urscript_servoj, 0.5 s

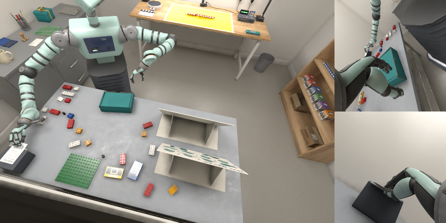R joints 32 63 -38 66 -67 -34 172, 652 -527 881, 85 -6 -53, 49 -28 82, 0, tips 13 35 103, 18 44 106, 3 49 105. L joints 43 81 -30 128 124 -72 -22, 388 206 955, 14 0 -99, 0 100 0, 56, tips 13 -5 104, 18 -74 105, 3 -74 105. Torso joints 219. Base. Camera 1210 104 1741, -53 23 -82, 31 95 7
servoj([0.5653, 1.0969, -0.6633, 1.1506, -1.1747, -0.5997, 2.9988]) # right
rq_move(255) # right
set_thumb([0.013, 0.035, 0.103]) # right
set_index([0.018, 0.044, 0.106]) # right
set_middle([0.003, 0.049, 0.105]) # right
servoj([0.7518, 1.4180, -0.5237, 2.2329, 2.1717, -1.2479, -0.3876]) # left
rq_move(76) # left
set_thumb([0.013, -0.005, 0.104]) # left
set_index([0.018, -0.074, 0.105]) # left
set_middle([0.003, -0.074, 0.105]) # left
set_torso([0.219])
set_base([0.000, 0.000, 0.0000])

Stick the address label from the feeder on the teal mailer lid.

servoj([0.5663, 1.0942, -0.6650, 1.1471, -1.1754, -0.5953, 2.9978]) # right
set_thumb([0.014, 0.047, 0.098]) # right
set_index([0.017, 0.033, 0.100]) # right
set_middle([0.004, 0.042, 0.102]) # right
servoj([0.7542, 1.4172, -0.5246, 2.2325, 2.1720, -1.2493, -0.3857]) # left
set_index([0.017, -0.074, 0.105]) # left
set_middle([0.003, -0.074, 0.106]) # left
set_base([0.000, 0.000, 0.0004])
